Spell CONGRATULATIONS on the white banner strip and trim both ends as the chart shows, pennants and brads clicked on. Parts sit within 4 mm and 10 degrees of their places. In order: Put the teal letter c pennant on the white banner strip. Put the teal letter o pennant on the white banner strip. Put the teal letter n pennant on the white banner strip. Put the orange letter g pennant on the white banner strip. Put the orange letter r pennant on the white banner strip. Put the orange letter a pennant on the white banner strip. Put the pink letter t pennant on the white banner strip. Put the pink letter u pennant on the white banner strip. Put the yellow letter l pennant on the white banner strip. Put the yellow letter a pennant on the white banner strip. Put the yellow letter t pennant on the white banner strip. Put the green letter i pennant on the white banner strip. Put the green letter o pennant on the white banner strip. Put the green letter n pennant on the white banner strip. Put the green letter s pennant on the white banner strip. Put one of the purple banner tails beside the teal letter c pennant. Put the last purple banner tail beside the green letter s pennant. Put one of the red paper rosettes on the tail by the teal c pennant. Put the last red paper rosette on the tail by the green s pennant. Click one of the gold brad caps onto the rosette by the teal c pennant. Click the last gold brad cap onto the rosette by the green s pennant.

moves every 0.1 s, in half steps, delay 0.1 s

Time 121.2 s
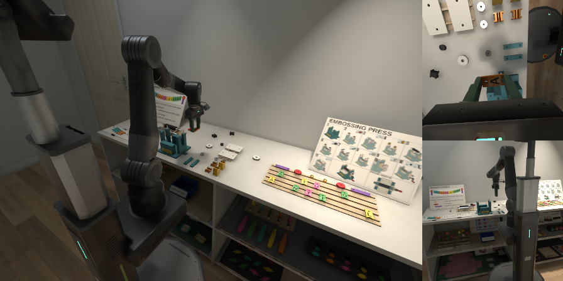C529 R475620503501600500446500416045e441513431

R397490545499498502500
R397494545
R399498545
R399498545
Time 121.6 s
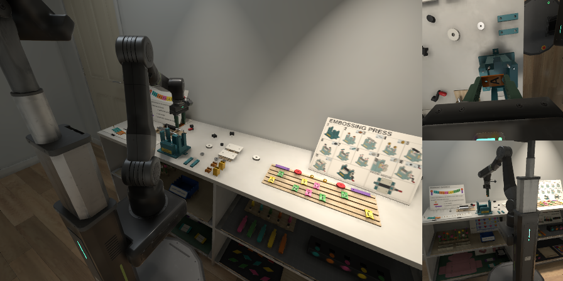C529 R452618512501600499447500415045e435514434

R397500545
R397506545
R399510545
R399516543
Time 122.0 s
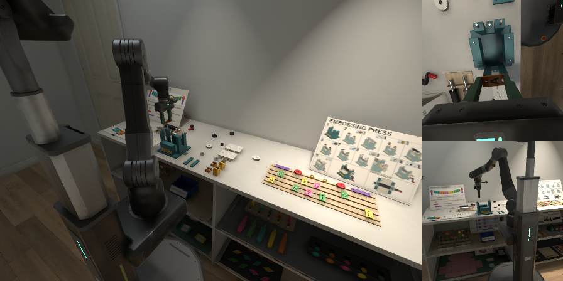C529 R430619522501600499447500415045e427517441

R400520541
R402526542
R404532542
R404538542
